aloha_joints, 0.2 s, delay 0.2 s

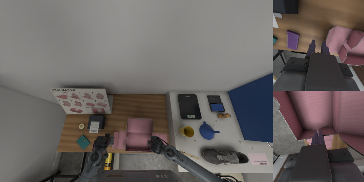R joints -21 34 -51 114 -9 -74 -20, 125 -124 864, 1 0 -100, 100 -4 1, 3. L joints -45 11 -14 117 8 -70 7, 144 210 869, 2 0 -100, -5 -100 -1, 23. Torso joints 640. Base. Head 0 69. Camera 216 0 1748, 36 0 -93, 0 -100 0
[-0.789, 0.191, -0.243, 2.043, 0.144, -1.220, 0.124, 0.25, -0.363, 0.598, -0.899, 1.981, -0.159, -1.291, -0.344, 0.03, 0.640, 0.000, 0.000, 0.000, -0.001, 1.200]

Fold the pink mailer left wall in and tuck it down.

[-0.742, 0.223, -0.371, 2.014, 0.235, -1.218, 0.151, 0.26, -0.370, 0.587, -0.887, 1.964, -0.171, -1.281, -0.347, 0.07, 0.640, 0.000, 0.000, 0.000, 0.000, 1.200]
